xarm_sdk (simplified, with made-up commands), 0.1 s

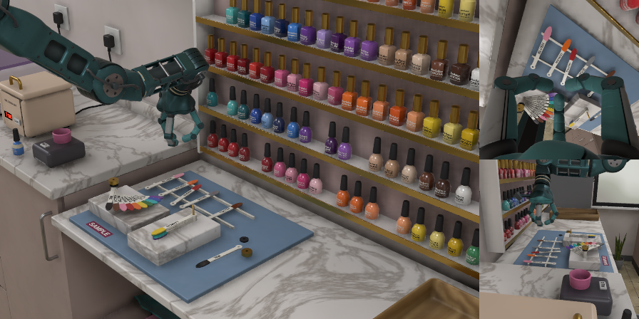R 608 -11 958, 0 0 -100, -18 -98 0, 21, tips 0 -19 136, 17 10 136, -16 9 137. Base. Camera -672 -1148 1709, 73 53 -43, 59 -81 -1
arm.set_servo_cartesian([607.7, -11.4, 957.8, -179.8, 0.0, -10.3])
arm.set_gripper_position(123)
arm.move_thumb(0.0, -19.1, 136.5)
arm.move_index(16.7, 9.6, 136.1)
arm.move_middle(-16.3, 9.4, 136.7)
base.move(0.0, 0.0, 0.0)

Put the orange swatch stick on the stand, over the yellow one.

arm.set_servo_cartesian([607.7, -11.4, 930.7, -179.8, 0.0, -10.3])
arm.move_thumb(0.0, -19.1, 136.7)
arm.move_index(16.6, 9.1, 136.2)
arm.move_middle(-16.5, 9.1, 136.6)
